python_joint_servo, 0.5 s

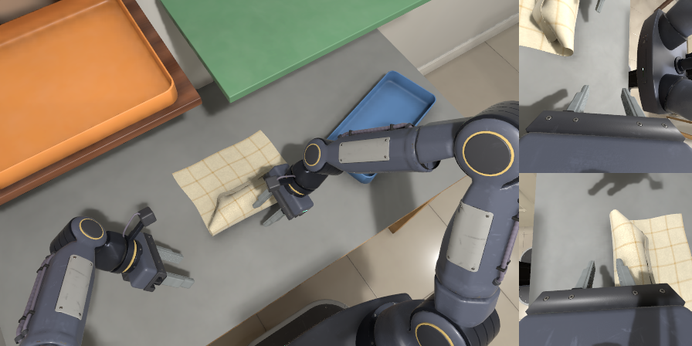R joints -1 33 4 112 25 32 72, 441 -54 55, 8 58 -81, 100 -2 8, 39. L joints 21 34 21 93 0 77 99, 411 164 101, -37 -51 -78, -91 2 42, 60. Torso joints 406. Base. Camera 195 101 916, 36 -21 -91, -52 -85 -1
right.servo_j([-0.024, 0.569, 0.071, 1.954, 0.442, 0.558, 1.262])
right.gripper.move(0.039)
left.servo_j([0.361, 0.599, 0.370, 1.632, 0.001, 1.335, 1.729])
left.gripper.move(0.060)
torso.move(0.406)
base.move(0.000, 0.000, 0.000)

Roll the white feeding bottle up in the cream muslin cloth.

right.servo_j([-0.063, 0.666, 0.021, 1.700, 0.397, 0.709, 1.334])
